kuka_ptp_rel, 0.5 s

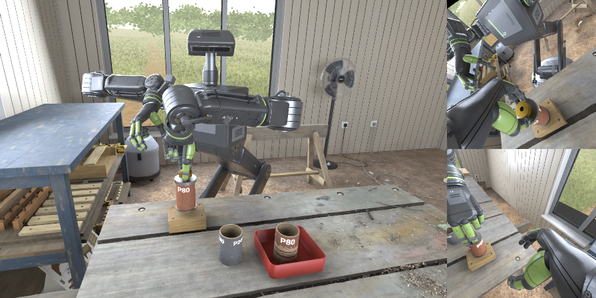R joints 105 25 -84 126 -118 81 -56, 402 55 190, 7 51 -86, 99 -14 0, 69, tips 15 4 125, 24 89 125, 7 88 125, -10 40 66, -21 39 59. L joints 102 43 -93 72 134 -105 -99, 462 230 156, 1 -2 -100, 72 70 0, 27, tips 14 -26 124, 25 -68 125, 6 -68 126, -10 -42 56, -22 -42 51. Torso joints 220. Base. Camera 943 647 441, -80 -50 -33, -53 84 2

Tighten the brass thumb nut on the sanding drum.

R: PTP_REL {A1 0.00, A2 0.00, A3 -0.01, A4 0.07, A5 -0.04, A6 0.03, A7 0.06}
R: GRIP(69.3)
L: PTP_REL {A1 0.80, A2 6.73, A3 -0.12, A4 7.57, A5 0.16, A6 12.39, A7 18.01}
L: GRIP(33.9)
L: SET_thumb({thumb_x -1.0, thumb_y 33.0, thumb_z 10.6})
L: SET_index({index_x 3.4, index_y -22.8, index_z 6.0})
L: SET_middle({middle_x 0.1, middle_y -20.7, middle_z 7.2})
